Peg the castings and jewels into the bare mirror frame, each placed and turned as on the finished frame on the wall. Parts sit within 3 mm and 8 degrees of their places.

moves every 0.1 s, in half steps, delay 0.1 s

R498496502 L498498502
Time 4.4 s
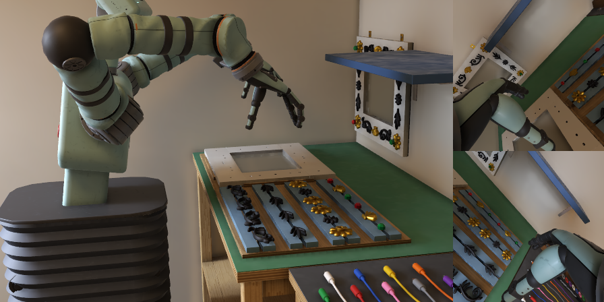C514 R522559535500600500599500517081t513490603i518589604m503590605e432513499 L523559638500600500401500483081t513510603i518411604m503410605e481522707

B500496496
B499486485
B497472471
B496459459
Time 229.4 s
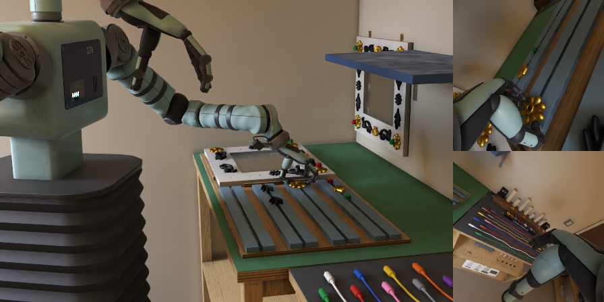C514 R480526447500600500598500479081t513490603i518589604m503590605e384483442 L545619620500600500403500524028t513487591i513433592m505462553e460572666

Lt499501500i500498500
Lt499502500i500497500
Lt500503501i500497501
hold
Lm500501504
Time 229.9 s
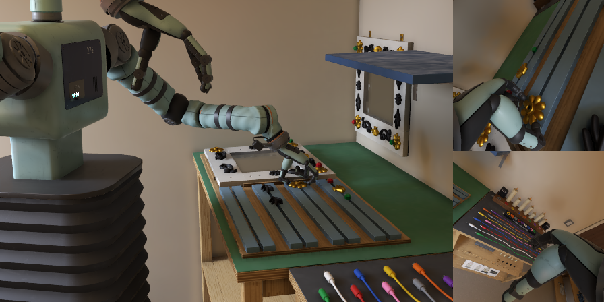C514 R480526447500600500598500479081t513490603i518589604m503590605e384483442 L545619620500600500403500524032t512490592i513429592m505462553e460572666

L498494500t500501500m500500505
L498484500t500501500i500501500m500500505
L500474502m500500505
L500476502m500501504
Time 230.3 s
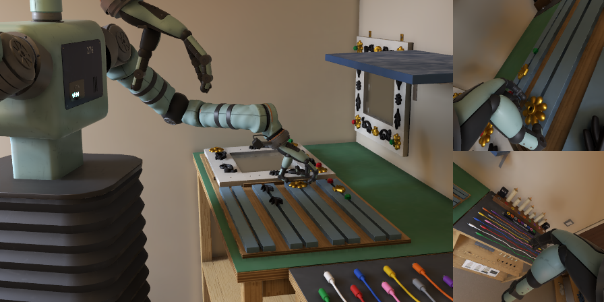C514 R480526447500600500598500479081t513490603i518589604m503590605e384483442 L545617620500600500403500524033t513491592i513429593m505462558e460572666

L498482500m500501504
L498488500
hold
hold
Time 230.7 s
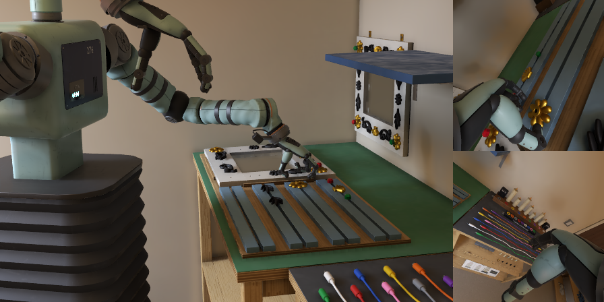C514 R480526447500600500598500479081t513490603i518589604m503590605e384483442 L545614620500600500403500524032t513491592i513430593m505463562e461571667

hold
L498502498500506500500
L499506494500512500500
L499508496
L498508500500504500500
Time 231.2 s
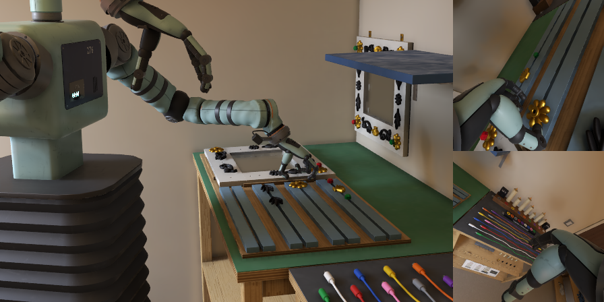C514 R480526447500600500598500479081t513490603i518589604m503590605e384483442 L545615619500600500404500529032t513491592i513430593m505463562e461570667

L498512500
L498514500
L498512502
L498508500
